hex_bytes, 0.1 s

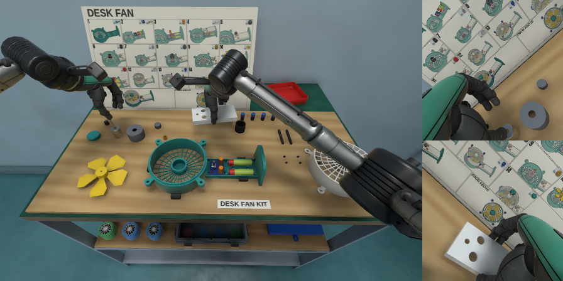R 3 381 448, 0 100 1, -14 -1 99, 51, tips 15 14 124, 23 81 125, 6 80 125, -10 40 59, -21 40 54. L -282 350 426, 1 100 0, -15 0 -99, 34, tips 15 -22 125, 24 -71 126, 6 -71 125, -10 -40 66, -22 -39 60. Base. Head 0 40. Camera 469, 0 75 66, 100 0 0

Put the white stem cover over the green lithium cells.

7CB6E87BE7F28008399E9800800800800800800800800800800800800800800800800800800800800800A63800800800800800800800800800800800800800800800800800800800800
